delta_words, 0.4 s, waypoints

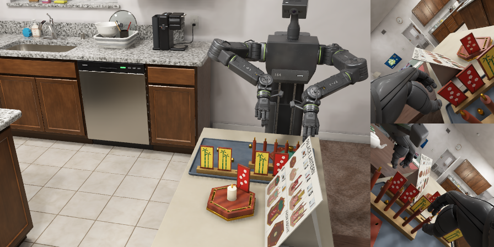R 345 779 1621, -6 97 -25, -21 -26 -94, 26, tips 13 20 105, 20 59 106, 5 59 105, -8 34 56, -18 33 50. L 492 789 1479, -4 98 -19, 23 20 95, 25, tips 13 -21 104, 20 -59 105, 5 -59 105, -8 -34 55, -18 -33 50. Base. Camera 979, -1 43 90, 100 2 0

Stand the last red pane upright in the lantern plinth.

R up 1 close 1t500500500i499499500m499500500r500500500l500500500 L left 24 down 25 near 40 tipaway 0 open 1t500501500i500500500m500500500r500500501l500500501 B500500500
